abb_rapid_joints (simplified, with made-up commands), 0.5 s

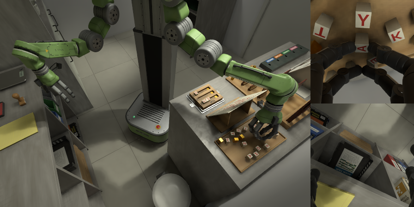R joints 7 -4 53 69 109 161 12, 503 -251 120, 0 0 -100, 0 100 0, 126, tips 18 -74 147, 18 74 147, -18 74 147, -18 -74 147. L joints 79 9 49 36 47 -99 -115, 257 720 42, 32 15 -94, -41 91 0, 13, tips 18 13 146, 18 -16 146, -18 -7 143, -18 7 143. Torso joints 730. Base. Camera 750 458 736, -52 -30 -80, -45 89 -4
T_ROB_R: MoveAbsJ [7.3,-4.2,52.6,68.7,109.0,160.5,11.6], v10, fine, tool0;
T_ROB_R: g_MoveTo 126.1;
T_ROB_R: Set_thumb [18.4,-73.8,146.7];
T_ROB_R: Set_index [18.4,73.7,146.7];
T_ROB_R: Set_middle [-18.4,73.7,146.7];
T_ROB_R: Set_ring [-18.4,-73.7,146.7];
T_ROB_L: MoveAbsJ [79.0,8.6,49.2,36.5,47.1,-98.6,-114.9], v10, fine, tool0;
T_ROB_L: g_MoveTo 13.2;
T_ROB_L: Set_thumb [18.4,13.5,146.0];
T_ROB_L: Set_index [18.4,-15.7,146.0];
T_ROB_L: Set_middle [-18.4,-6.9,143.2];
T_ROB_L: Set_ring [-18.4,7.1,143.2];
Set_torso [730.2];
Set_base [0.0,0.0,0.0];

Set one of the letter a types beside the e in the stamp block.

T_ROB_L: MoveAbsJ [78.0,7.2,59.9,35.5,50.8,-111.7,-103.0], v150, fine, tool0;
T_ROB_L: g_MoveTo 0.0;
T_ROB_L: Set_thumb [18.4,1.8,140.7];
T_ROB_L: Set_index [18.4,1.6,139.3];
T_ROB_L: Set_middle [-18.4,2.2,139.4];
T_ROB_L: Set_ring [-18.4,-2.1,139.4];
Set_base [0.1,0.0,0.0];
